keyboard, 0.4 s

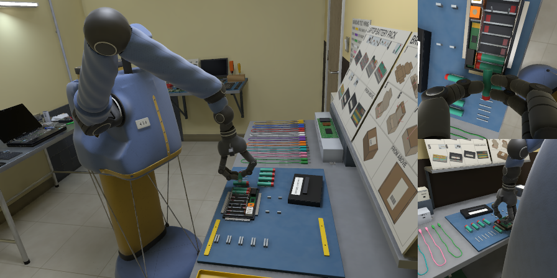R 63 585 1062, 16 99 -3, -98 16 13, 10, tips 0 -18 159, 15 15 160, -15 15 160. Base. Camera 1454, -4 36 93, 99 10 0

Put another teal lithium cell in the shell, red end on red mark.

> a5 s25 q36 x10
